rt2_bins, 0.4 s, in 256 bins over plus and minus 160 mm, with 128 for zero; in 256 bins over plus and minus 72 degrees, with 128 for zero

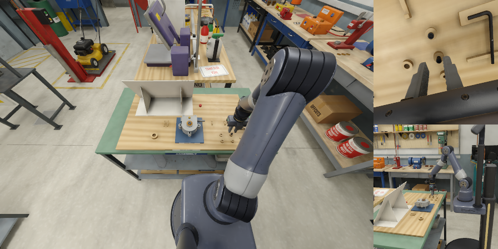R 432 -129 68, -1 0 -100, -1 -100 0, 26. Base. Head 0 54. Camera 14 153 714, 58 0 -81, 0 -100 0

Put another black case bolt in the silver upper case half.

0 130 125 112 128 128 128 255 128 128 128 128 128
